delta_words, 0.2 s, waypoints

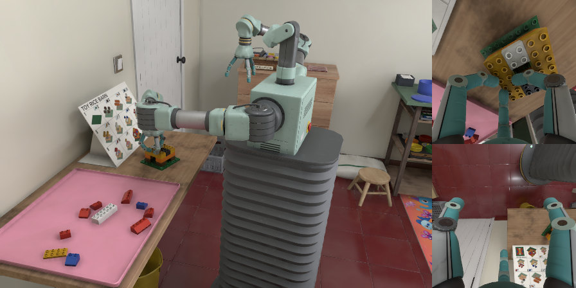R 145 445 1749, 0 100 0, -70 0 -71, 142, tips 0 -82 147, 71 41 147, -71 41 147. L -252 714 1425, -1 100 1, 54 0 84, 23, tips 0 23 132, 15 -9 132, -15 -9 132. Base. Camera 777, 1 42 91, 100 -3 0

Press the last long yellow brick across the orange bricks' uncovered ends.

R left 1 away 1 tipaway 0 L down 17 near 1 tipnear 1 close 15t500490495i488508492m513508492 B500500500
